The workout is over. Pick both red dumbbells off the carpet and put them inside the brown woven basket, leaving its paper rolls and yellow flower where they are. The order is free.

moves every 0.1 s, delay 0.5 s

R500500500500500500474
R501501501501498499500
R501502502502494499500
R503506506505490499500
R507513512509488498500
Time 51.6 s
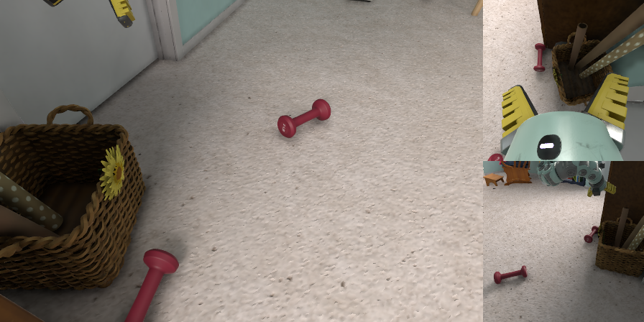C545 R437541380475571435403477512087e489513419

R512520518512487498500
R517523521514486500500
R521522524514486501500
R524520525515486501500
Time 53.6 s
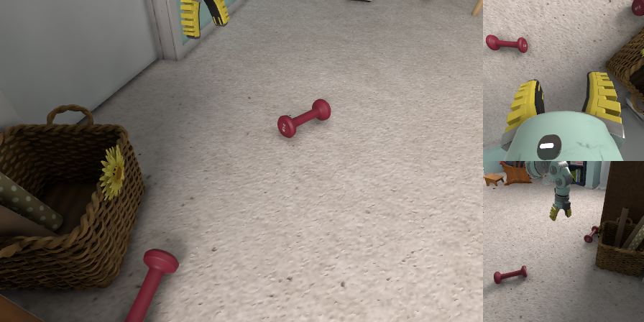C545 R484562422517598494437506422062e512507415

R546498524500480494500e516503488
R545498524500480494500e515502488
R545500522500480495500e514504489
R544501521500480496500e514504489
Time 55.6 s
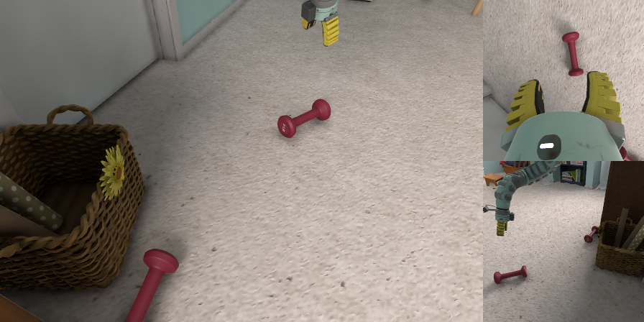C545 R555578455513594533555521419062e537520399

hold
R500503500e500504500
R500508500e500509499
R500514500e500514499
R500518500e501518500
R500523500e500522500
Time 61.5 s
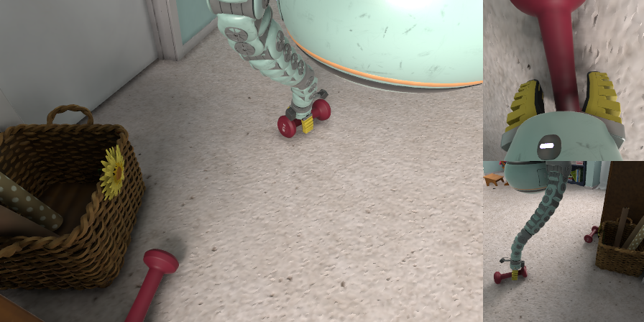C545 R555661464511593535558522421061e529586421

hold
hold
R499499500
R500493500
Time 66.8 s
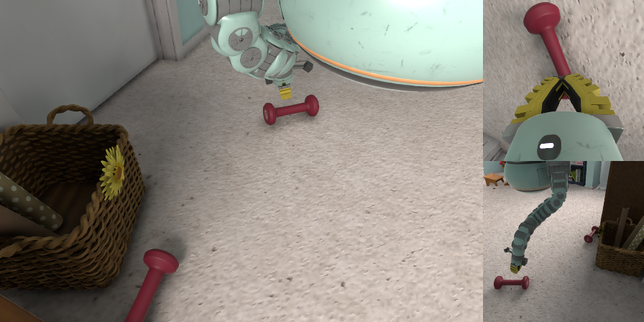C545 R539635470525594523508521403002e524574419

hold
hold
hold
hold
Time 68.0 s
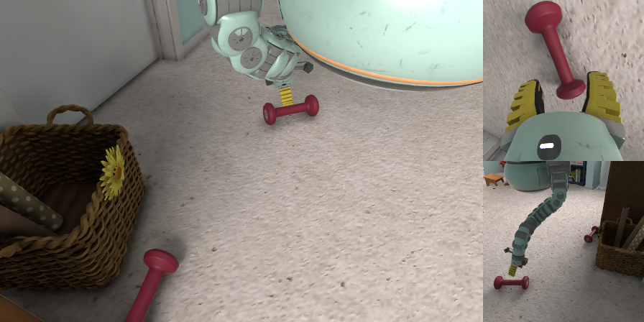C545 R539635470524593527512525404062e525575417

R503529515504497501500
R500526515
R499523514501499500500e486506532
R499518510e494502527
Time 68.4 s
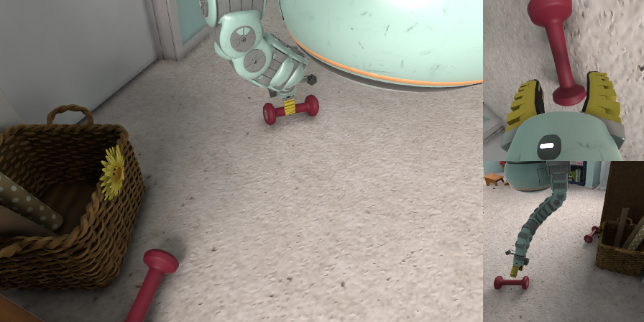C545 R541643469515588546525541412062e528580409

R501512508500499499500e501498522
R501511504
R501505505500499499500
R501500505
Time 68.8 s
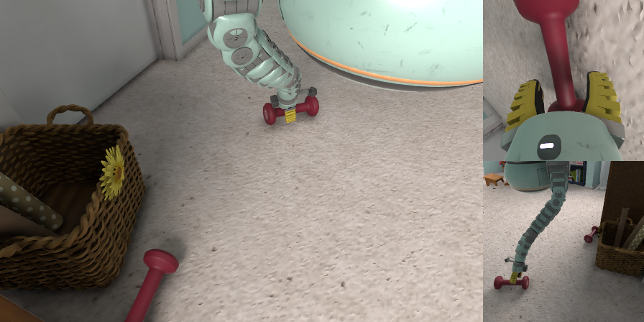C545 R543655475513585551527546416062e522586417

hold
hold
R499501498500500501460
R499501499500500501460
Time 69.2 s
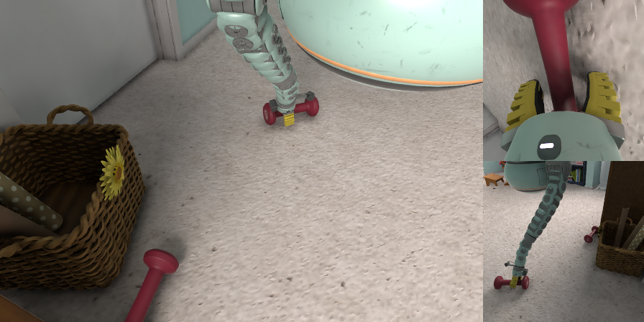C545 R543660477513585551527546416062e521586426

R500500500500500500460
hold
hold
R499500500500500500460
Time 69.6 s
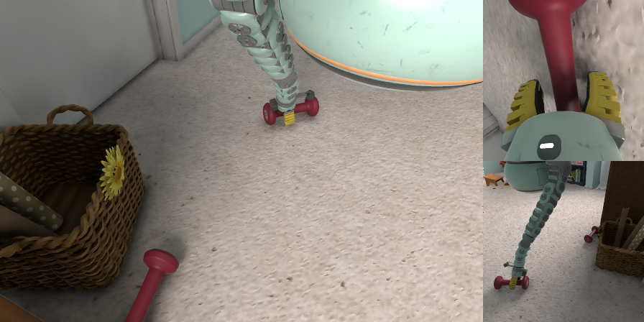C545 R543660478513585551528546416062e523584429

R500500499500500500460
R500500499500500500460
R501500500500500500466
hold
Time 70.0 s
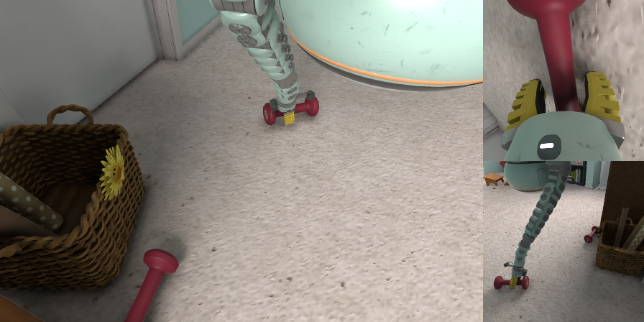C545 R543660478513585551528546416054e523584429

R501499499
R501495499500501500500
R501490500
R501485502
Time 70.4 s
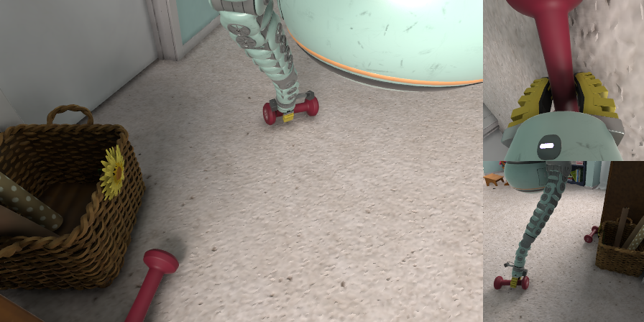C545 R543660478513585551528546416031e523585428

R501479503
R502472503
R502473504
R501481503
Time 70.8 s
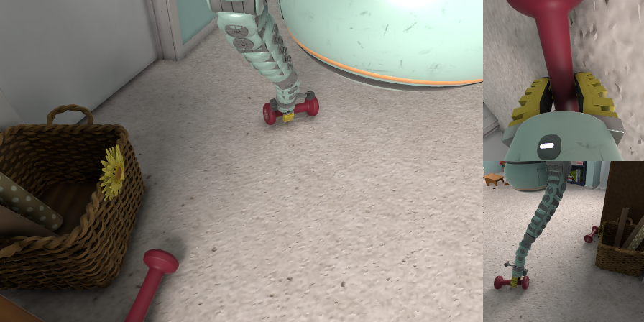C545 R543659477512585551528546416031e522586427

R501490502
hold
hold
R500498502500501499500
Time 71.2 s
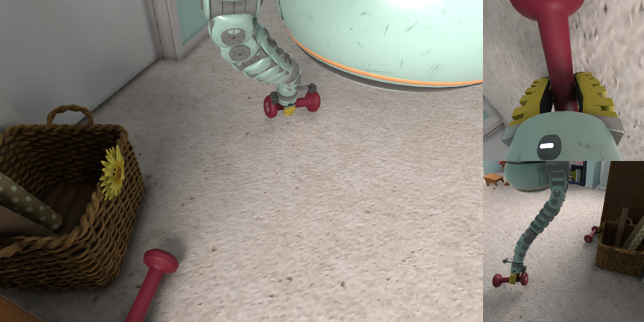C545 R543651477512585551528546416031e521585421

R499497501499504499500
R497497499498508499500
R493496495496512498500
R488495491495515498500
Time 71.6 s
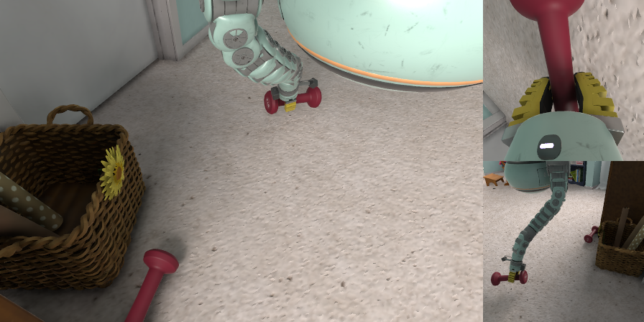C545 R543648478512585551528546416031e523584418

R482492488495517499500e495500494
R477490486494519500500e493501494
R472488485495519501500e491501495
R468486484495519502500e490499496
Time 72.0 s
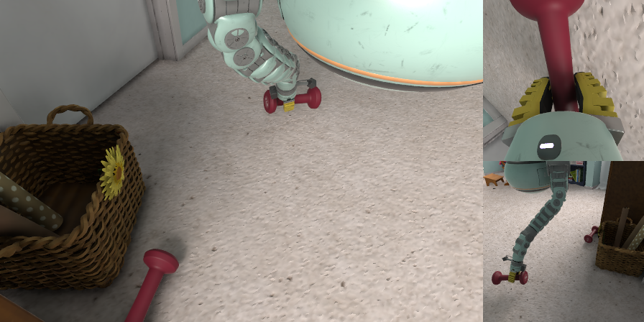C545 R542647477516586548521544413031e522583418

R464484482496519504500e490498495
R461481481497519506500e489498495
R457479480498518508500e486499494
R454478480499517509500e485499493
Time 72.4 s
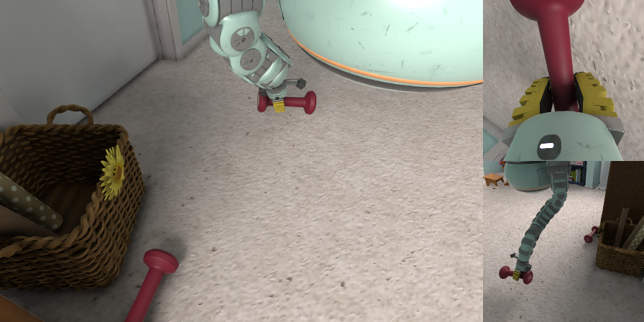C545 R534645472527590535499537407031e520582416

R451476480500516511500
R450475481500516512500
R450473481501515512500
R452474481501514512500
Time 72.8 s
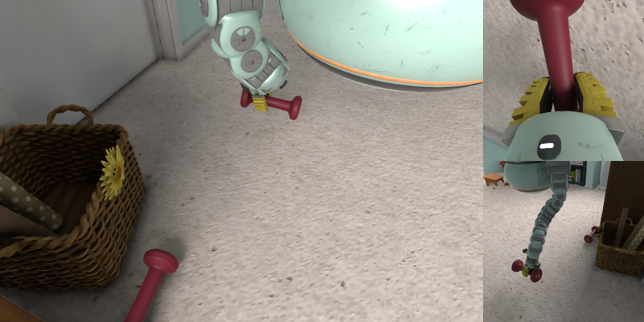C545 R519638464529593524471532410031e516582414

R457476483500512511500e486495497
R464478486500511509500e502486508
R468479488499510507500e510479515
R463475486499510509500e507474519
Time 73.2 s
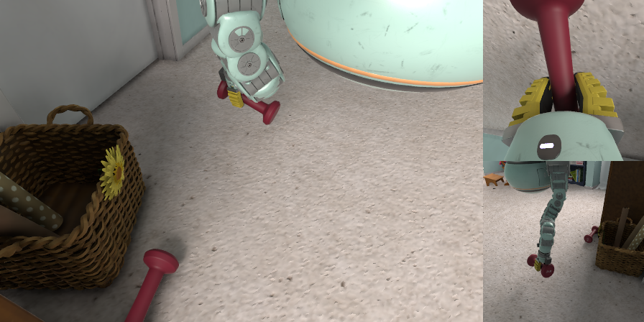C545 R499629455518596519446526420031e509582410

R456472482498512510500e500473521
R451470477496513510500e492471523
R450469475495512509500e484471524
R451468474494512508500e477471524
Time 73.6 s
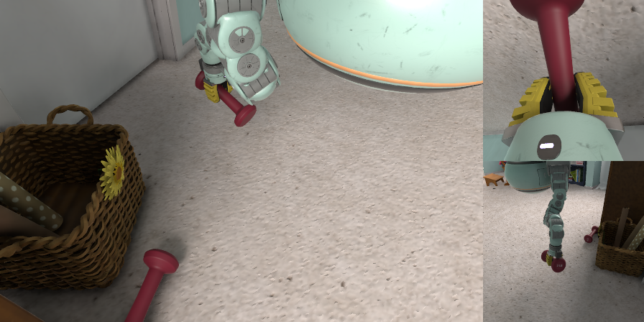C545 R483620448508598519430519431031e504580409

R453469473493512507500e470472523
R453469472492511506500e466473520
R454469470490510505500e462475516
R454470467489510503500e458475511
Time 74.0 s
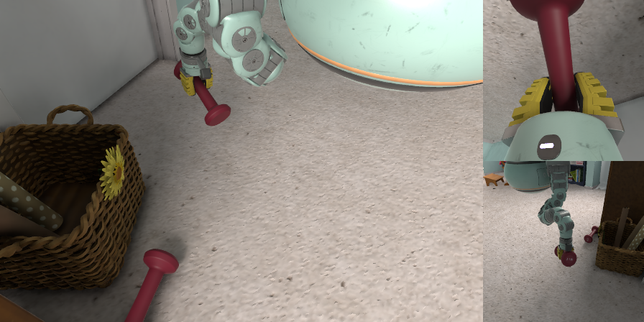C545 R466610440498599516418507444031e504569417

R455471465489509502500e456478505
R457473461488508500500e455480499
R460475459488507499500e456480495
R462479456487507498500
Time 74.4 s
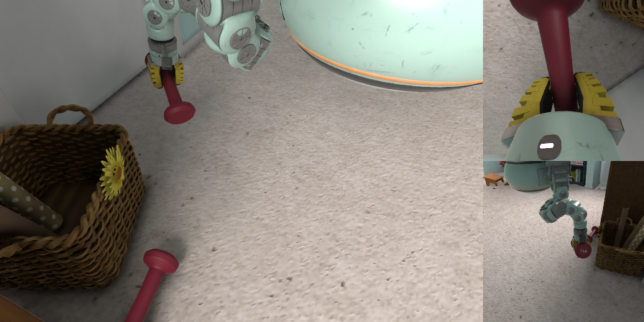C545 R448599429490599508409495458031e493558426

R464482454487506497500
R467488451488506496500
R471494448489505495500
R475504447490505495500
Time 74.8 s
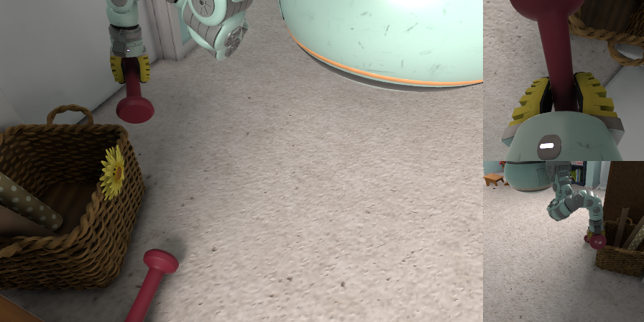C545 R431589415489599493405488472031e476549429

R480512449491504495500
R486519457493504496500
R491523467495503498500
R495522479497502499500
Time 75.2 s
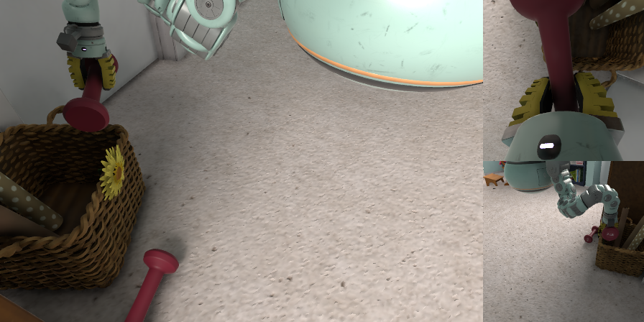C545 R417584396492597478402489484031e459545422

R497517487498501500500
R498508495
R498502500499500500500
hold
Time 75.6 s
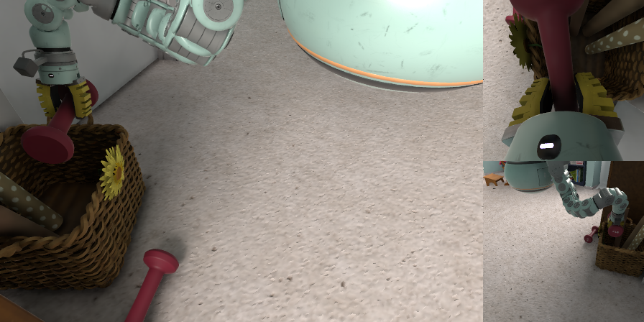C545 R410591377497595468401494491031e447550410

hold
R498496500
hold
R498502498
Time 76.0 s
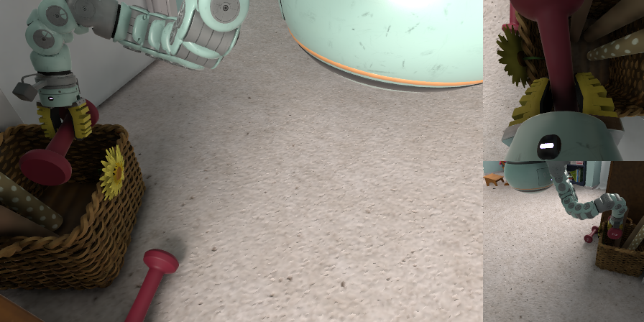C545 R409598372497594467400494493031e446556405

R497512495498501500500
R497523492
R497530492499502500500
R499534495501502501500
R499535498502502502500
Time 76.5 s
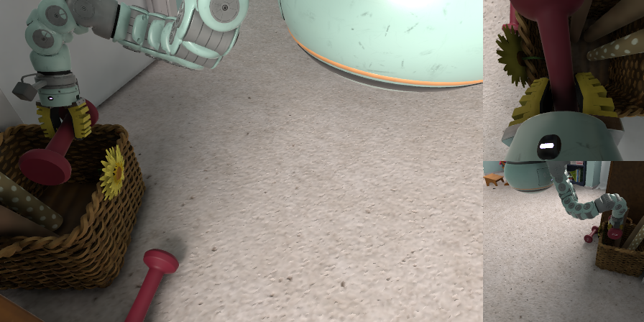C545 R409598372497594466400494493031e446556405

R500535501504501501500
R500535501504501501500
R500535501504501501500
R500535500503500501500
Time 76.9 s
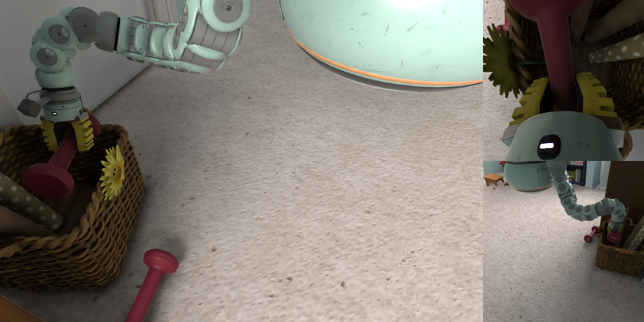C545 R408607369497594465400495494031e447562402

R501535501
R501534499499500501500
R501534500497500500500
R502532499494499500500
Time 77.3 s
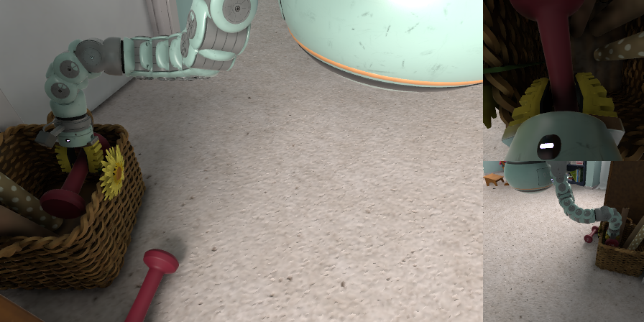C545 R409622369495595470400494496031e449570397

R502527499494499500500
R499521499
R499516499498499501500
R498512500
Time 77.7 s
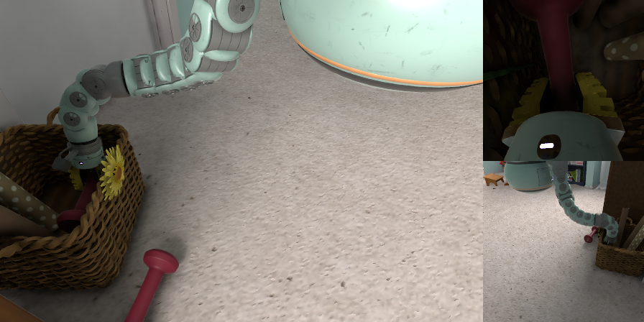C545 R410638369495596473400493496031e450577392

R498508500e493498492
R498507501e490495490
R497505501e492496493
R498501500e495499498
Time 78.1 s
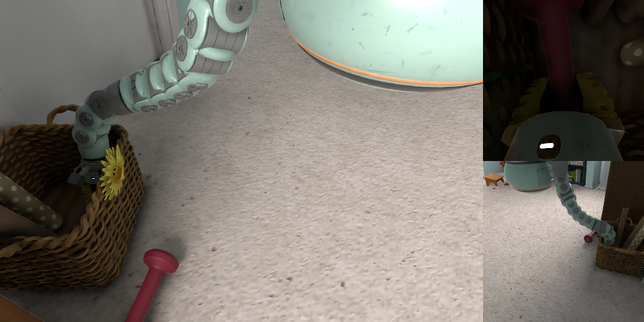C545 R411651368495594467400493496031e449582387

Re499500501
Re500500502
R498497501e500501503
Re501501503
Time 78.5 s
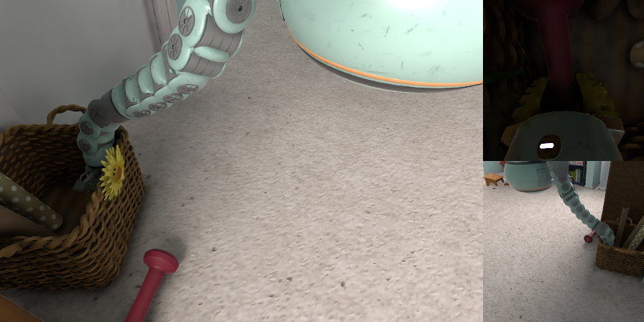C545 R411657368494594467400492495031e446582383

hold
hold
R498500500500500500519
R498500500
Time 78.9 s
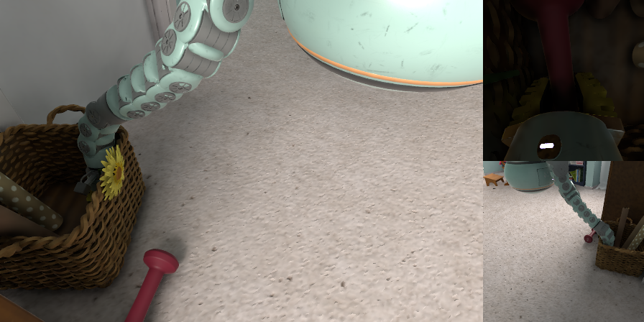C545 R411658368495594466400492495031e445582382

hold
hold
hold
hold
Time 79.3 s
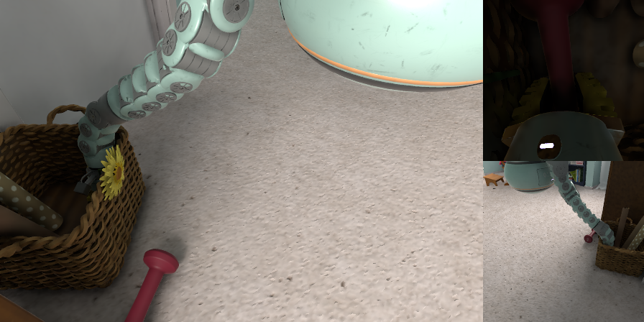C545 R411658368495594466400493495031e445582382

R501496503
R500486506
R500475509
R501468508
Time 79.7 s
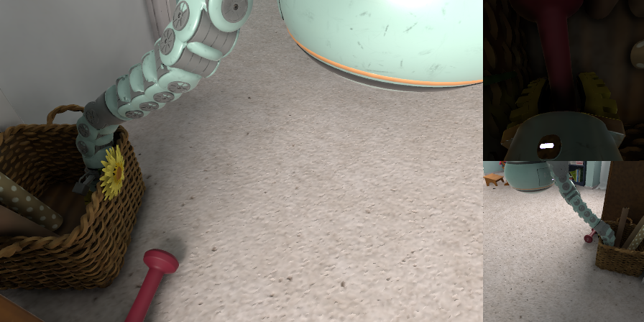C545 R410657368494594467400492495044e444582382

R500465505501501499500
R497463501502501498500
R495462497502500498500
R494462497502500498500
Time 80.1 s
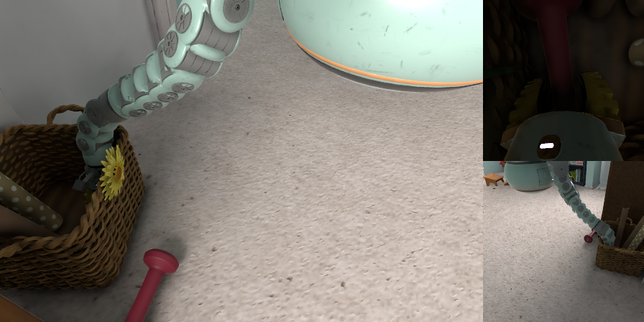C545 R410655369494594467400492495048e446582384

R496462498
R497462500
R499462501
R500462501500500500500e498486509
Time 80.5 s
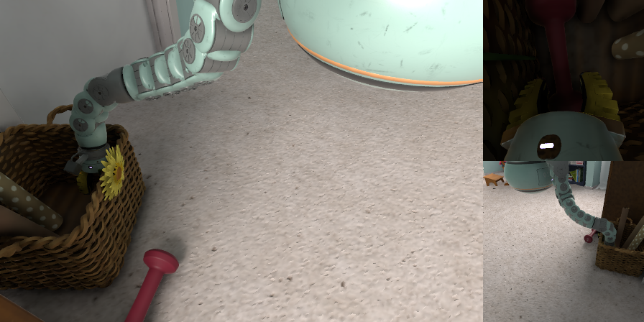C545 R411642371495595469400494495048e450577393

R498463496501500500500e496489504
R494466488501502502500e493489498
R492471479501503503500
R494476473501502503500
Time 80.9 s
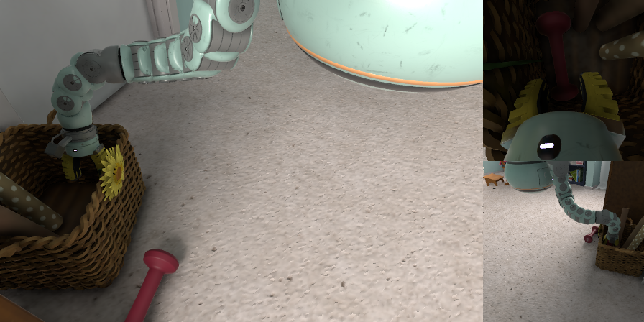C545 R409626370497596471400495495048e449570397

R497481473501502503500
R499486476e494490488
R500492484501501501500
R499496492
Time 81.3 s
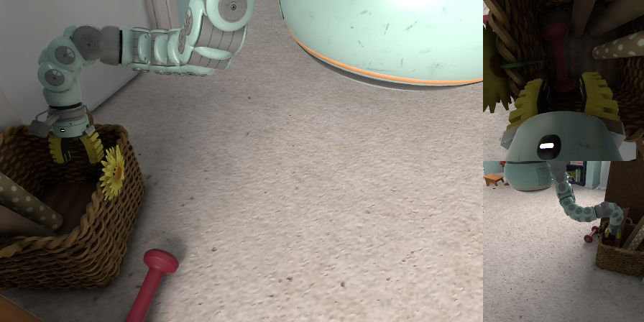C545 R409612368495596472400494496048e448564399

hold
R500500500
hold
hold
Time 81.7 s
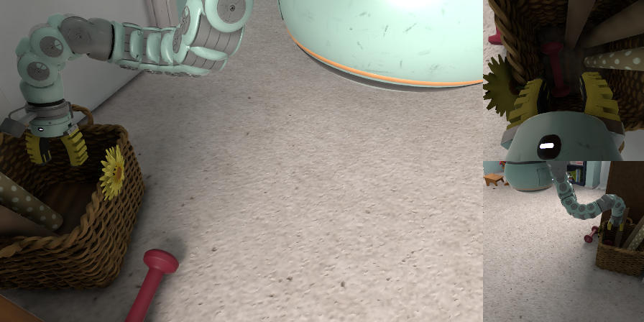C545 R407604358490596474401490498048e445560394

hold
R499500499
hold
hold
R500500499
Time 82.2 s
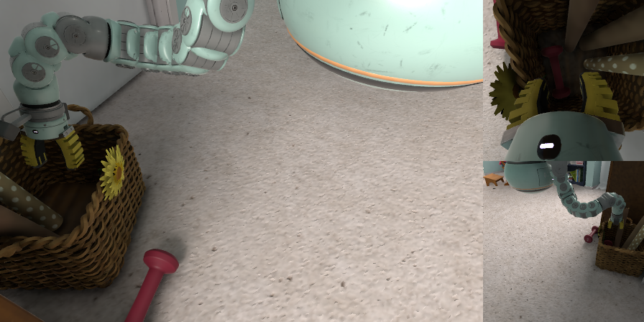C545 R407603356490596475401489499048e444559393

hold
hold
R501496493501501503500
R503492485503503506500
R508490472504504509500
